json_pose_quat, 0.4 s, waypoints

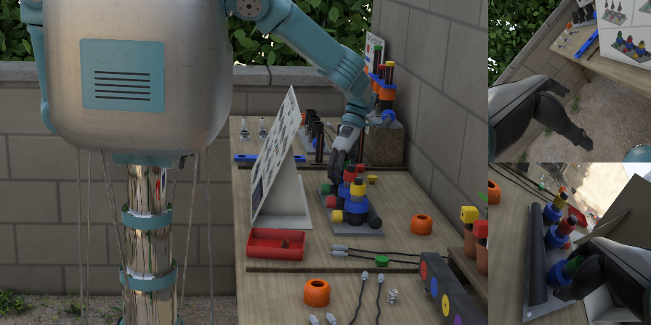R 294 -478 70, -1 1 -100, -86 51 1, 55, tips 15 10 124, 21 81 125, 4 80 125. L 282 -35 94, 0 0 -100, -100 0 0, 96, tips 15 12 123, 21 -106 124, 4 -106 125. Base. Camera -1495 -416 670, 94 11 -31, 13 -99 2
{"right": {"position": [0.294, -0.478, 0.070], "rotation": [0.001, 0.497, -0.868, -0.004], "gripper": 0.055, "thumb": [0.015, 0.010, 0.124], "index": [0.021, 0.081, 0.125], "middle": [0.004, 0.080, 0.125]}, "left": {"position": [0.282, -0.035, 0.094], "rotation": [0.000, 0.707, -0.707, 0.000], "gripper": 0.096, "thumb": [0.015, 0.012, 0.123], "index": [0.021, -0.106, 0.124], "middle": [0.004, -0.106, 0.125]}, "base": [0.000, 0.000, 0.000]}

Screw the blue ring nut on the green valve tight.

{"right": {"position": [0.294, -0.478, 0.069], "rotation": [-0.002, 0.146, -0.989, -0.001], "gripper": 0.036, "thumb": [0.020, 0.059, 0.109], "index": [0.020, 0.049, 0.117], "middle": [0.005, 0.064, 0.121]}}
